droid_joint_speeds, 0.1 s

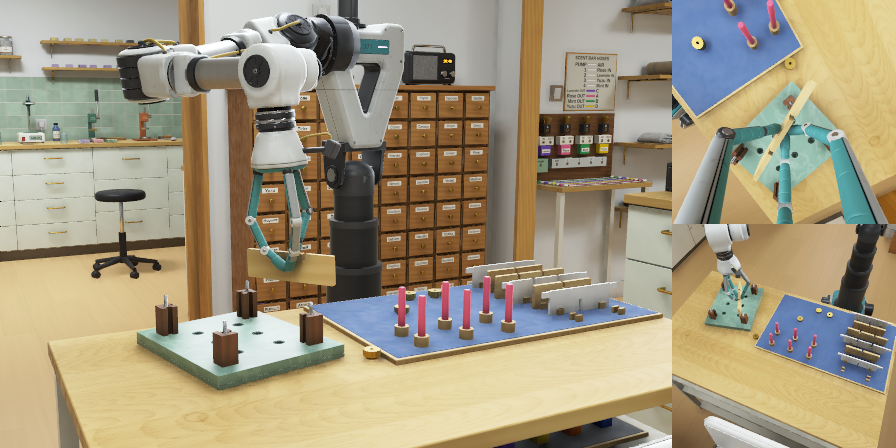R joints 43 75 -44 101 81 -87 93, 503 -519 903, 4 6 -100, 31 -95 -5, 3, tips 0 -11 200, 5 5 199, -4 4 199. Torso joints 386. Base. Camera 1464 -1134 1145, -80 58 -16, 59 81 0

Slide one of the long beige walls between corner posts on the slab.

[-0.29, 0.41, 0.04, -0.28, 0.22, 0.44, 0.31, 1.00, 0.000, 0.000, 0.000, 0.000, 0.000, 0.000, 0.000, 0.000, 0.000, 0.000, 0.000, 0.000, 0.00]
